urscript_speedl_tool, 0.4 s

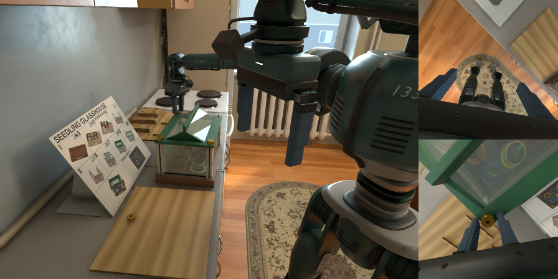R -129 400 1155, 0 100 0, -58 0 -82, 32. L 86 166 364, 0 100 0, -42 0 91, 110. Base. Camera 596, 1 42 91, 100 -2 0

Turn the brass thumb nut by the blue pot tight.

speedl(in_tool([0.000, -0.002, -0.001, 0.00, 0.00, 1.35]), a=5) # right
rq_move(254) # right
speedl(in_tool([0.000, 0.000, 0.000, 0.00, 0.00, 0.00]), a=5) # left
rq_move(0) # left
set_base([0.000, 0.000, 0.000])
